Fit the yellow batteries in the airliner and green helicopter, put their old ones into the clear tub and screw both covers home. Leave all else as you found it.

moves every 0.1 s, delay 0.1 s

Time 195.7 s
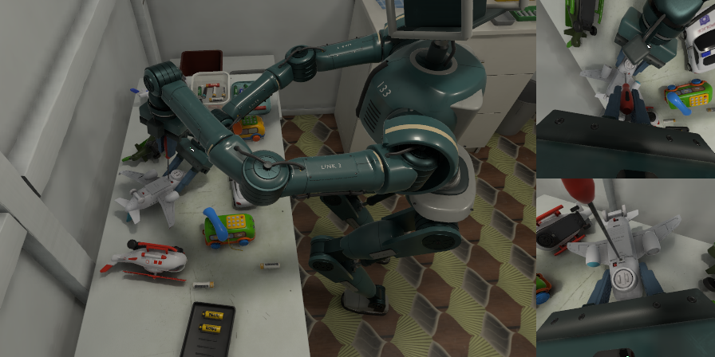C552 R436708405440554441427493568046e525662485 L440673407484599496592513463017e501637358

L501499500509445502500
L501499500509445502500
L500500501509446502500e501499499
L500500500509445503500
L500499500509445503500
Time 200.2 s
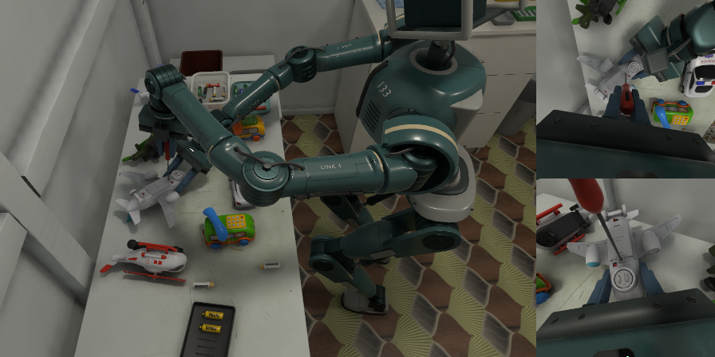C552 R436709405440555441427493568046e525662484 L439675407483599496593514467017e501637358

L499504499490556497500
L500504499490555498500
L500504499490555498500
L499504499490556498500
L499504499491556498500
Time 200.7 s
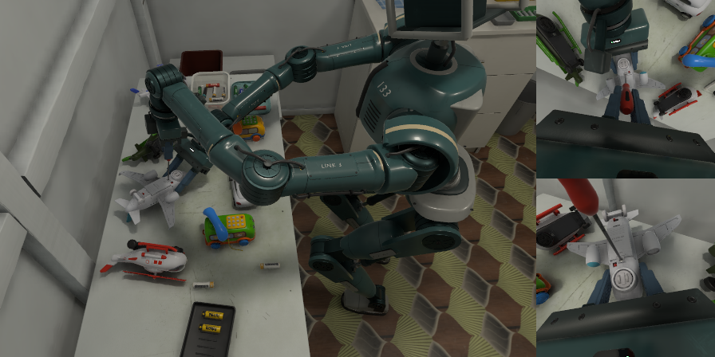C552 R436709405440555441427493568046e525662484 L439675407484599495527500404017e501636358

L499503499491551498500
L500498500494532499500
L501494500499508500500
L501495500504479501500
L500497500507456502500
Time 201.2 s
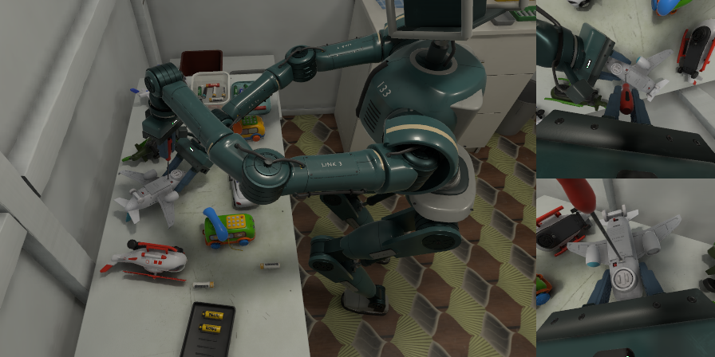C552 R436708405440554441427493568046e525661485 L440674407483599495464490407017e501635358

L500499500509447502500
L500500500509445502500
L500500499509445502500
L501500500509445503500
L501499500510445503500
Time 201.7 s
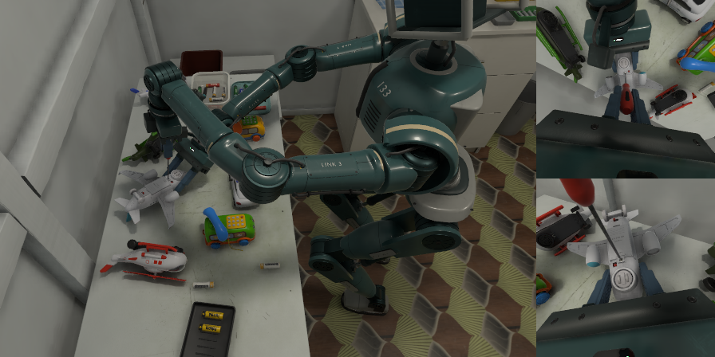C552 R436708405440554441427493568046e525662485 L439673407484599495552504415017e501635359

L500500500510446503500
L500500499509445502500
L500500500509445502500
L501500500509445502500
L501500500509445502500
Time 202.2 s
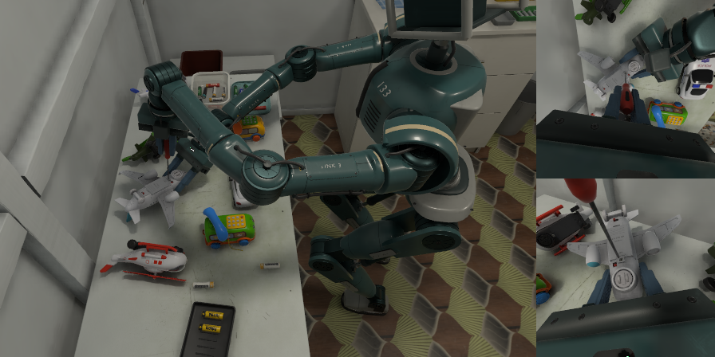C552 R436708405440554441427493568046e525662485 L439673407484599495599516505017e501637359

L501499500509445503500
L500499500509446503500
L500500500509446502500e501499499
L500501500510445502500
L500500501509445503500
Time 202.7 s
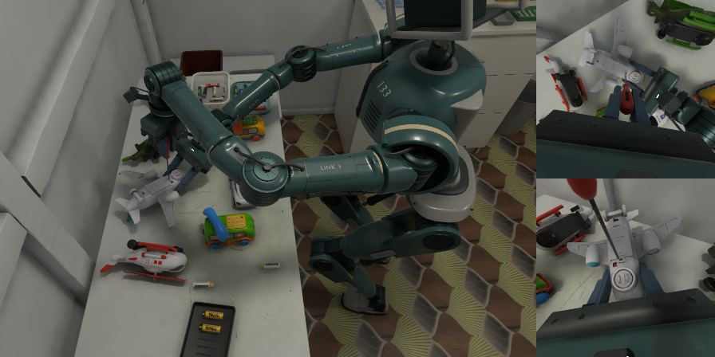C552 R436708405440554441427493568046e525662485 L440674407485599495533510594017e501637358

L500499500509445502500
L501499501509445502500
L500500500509445502500
L500500500509445502500
L500500500509445502500
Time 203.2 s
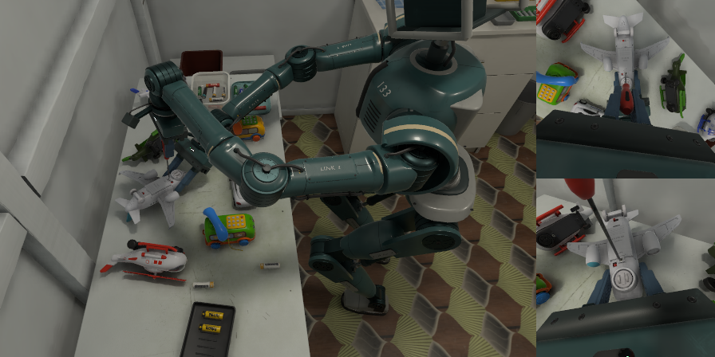C552 R436708405440554441427493568046e525662485 L440673407484599496434493575017e501639359

L500500501509445503500
L500500501509445503500
L500500500509445502500
L500500500509449502500
L500500500506469501500
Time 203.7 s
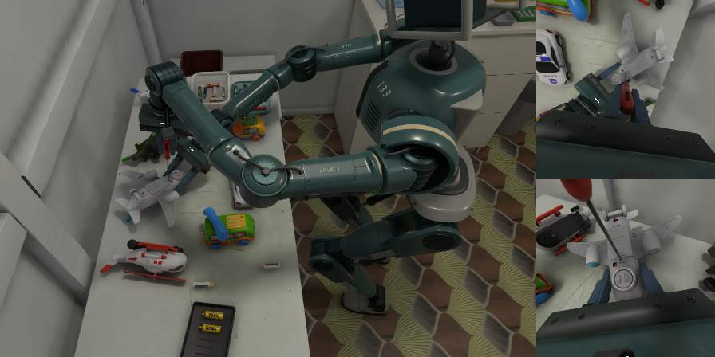C552 R436708405440554441427493568046e525662485 L440673407484599495402483488017e500640359

L500499500502490500500
L500499500500498500500
hold
hold
L500502500
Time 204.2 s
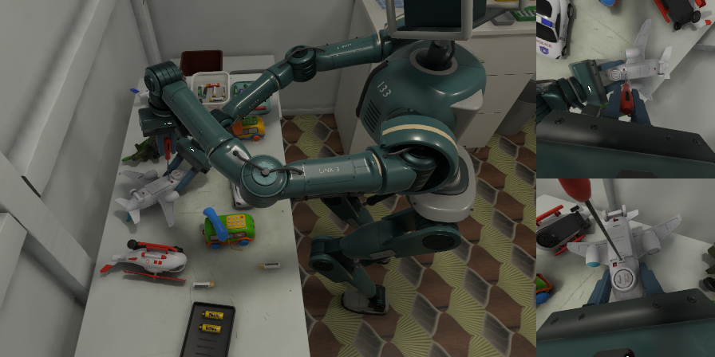C552 R436708405440554441427493568046e525662485 L440673407484599496410483460017e500641359

L500505500
L499507499
L499507499499504500500
L499505500496523499500
L500504500493544498500
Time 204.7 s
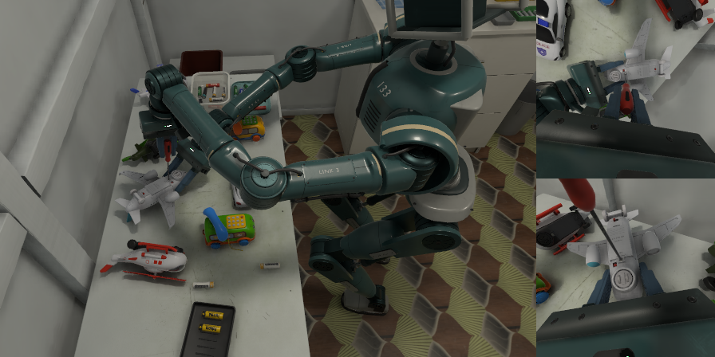C552 R436709405440555441427493568046e525662485 L439675407484599496407483467017e500641359

L500504500491553498500
L500504500491555498500
L500504499491555498500
L500504499491555497500
L500504500491556497500
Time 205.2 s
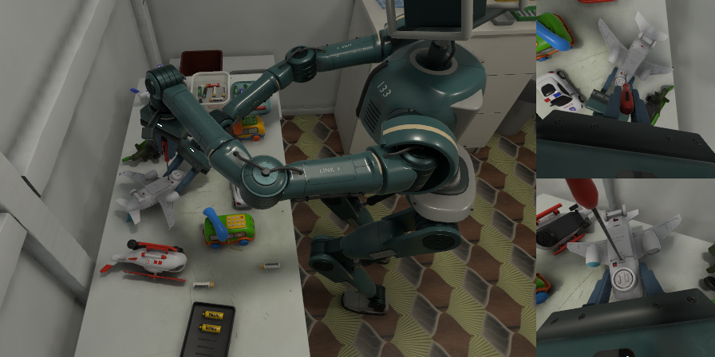C552 R436709405440555441427493568046e525662485 L439675407483599496417488554017e501640358

L500504500491556498500
L501504500491555498500
L500504499490555497500
L500504499490556497500
L500504499491556497500
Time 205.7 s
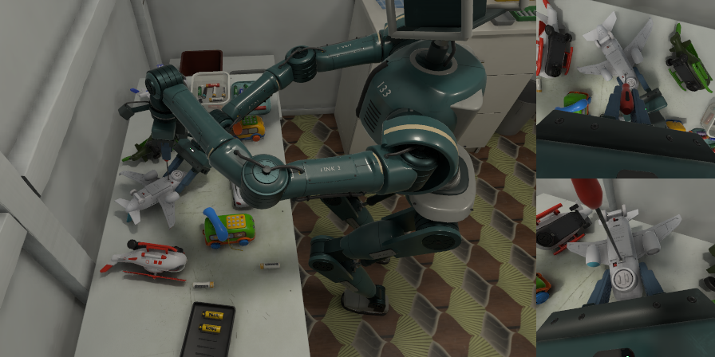C552 R436709405440555441427493568046e525662484 L439675407484599495517507598017e501638358

L500504499491556497500
L500504500490555497500
L500504500490555498500
L500504499491555498500
L500504498490555497500
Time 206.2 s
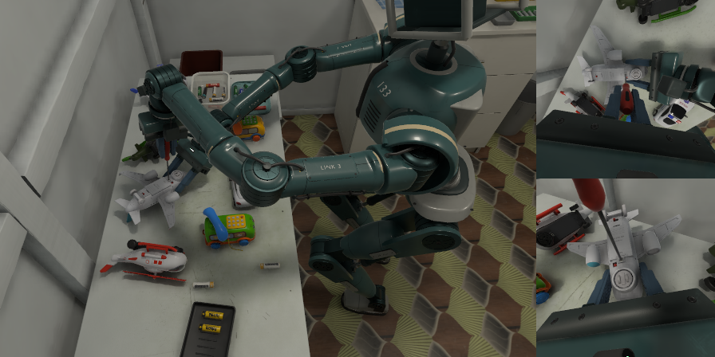C552 R436709405440555441427493568046e525662484 L439675407484599495589517541017e501637358

L500504499490555497500
L499504500490556498500
L499504499490555498500
L499504499490555498500
L499504499490555498500
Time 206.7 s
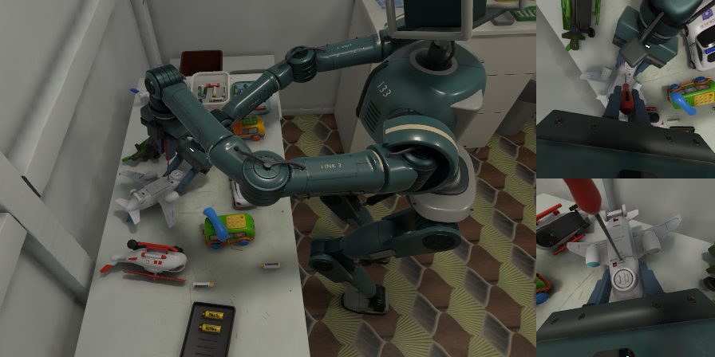C552 R436709405440555442427493568046e525662484 L439675407484599496580511440017e501636358

L500504499490556498500
L500504499490556498500
L499504500490555498500
L499503500491551498500
L500499500494533499500
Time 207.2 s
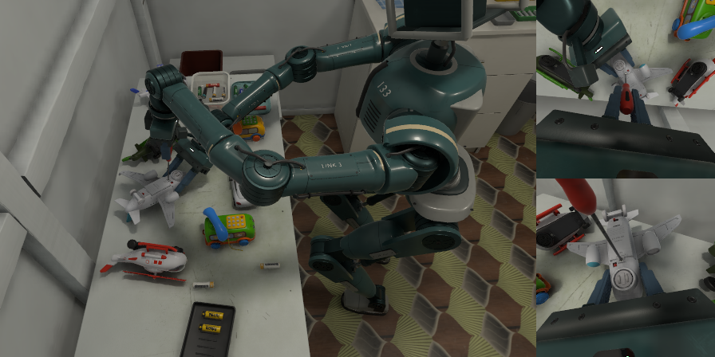C552 R436709405440555442427493568046e525662484 L439675407484599495478492403017e501635358

L501494500
L501495500
hold
hold
hold
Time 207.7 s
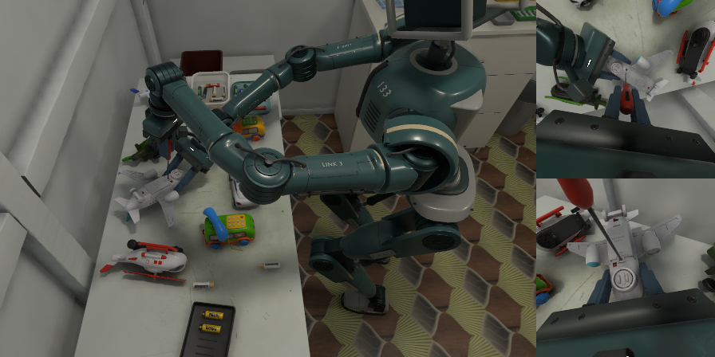C552 R436708405440554441427493568046e525661485 L439674407483598495460489409017e501635358

L501495500
L501489499
L501484493
L501482486
L501482477
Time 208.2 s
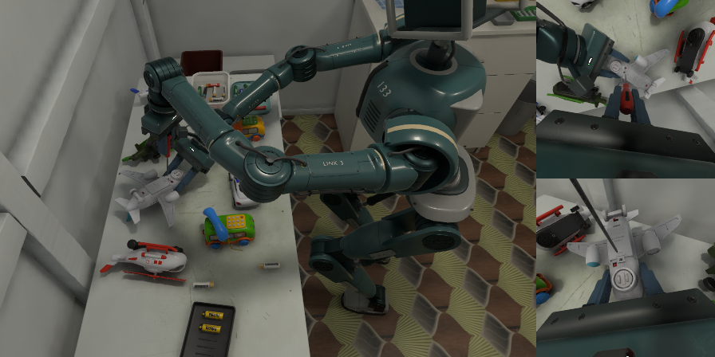C552 R436708405440554441427493568046e525662485 L440670406483598495460489409017e502633357

L502485473
L501489477
L501494484
L501497492
hold
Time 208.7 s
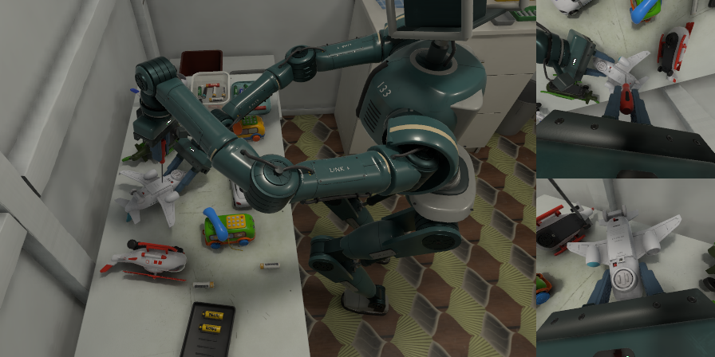C552 R436708405440554441427493568046e525662485 L441662394483598495460489409017e505630349

L500500500
hold
R500499500
hold
R500499500500500501507
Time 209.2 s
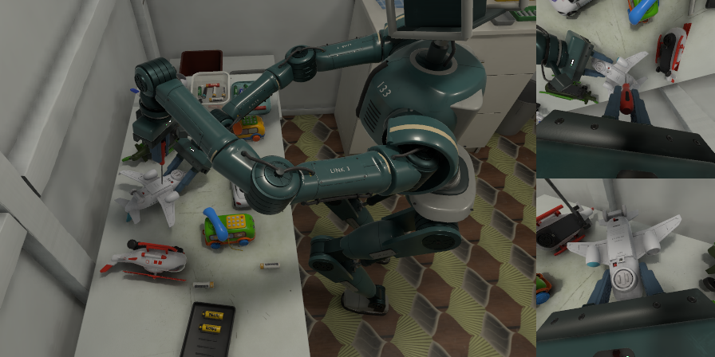C552 R436708405440554441427493568046e525662485 L441662393483598495460489409017e505630349

hold
hold
R501501500501501500507
R502502499504502501500
R503503497508502502500
